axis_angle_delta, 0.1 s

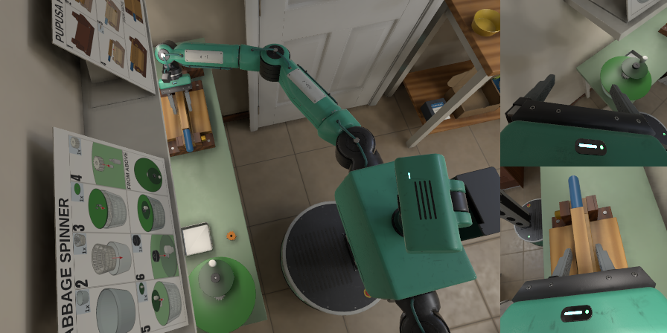R 568 -619 98, 1 65 -76, 100 -1 1, 47. L 577 251 325, 63 -44 -64, -70 -69 -21, 110. Base. Camera 449 59 1190, -6 -34 -94, -97 23 -2

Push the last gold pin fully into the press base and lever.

right position: -0.1 -0.9 1.0; rotation: -0.03 -1.00 0.00 5.2
left position: 0.0 0.0 0.0; rotation: -0.70 -0.71 0.10 0.1
base: 0.0 0.0 0.0
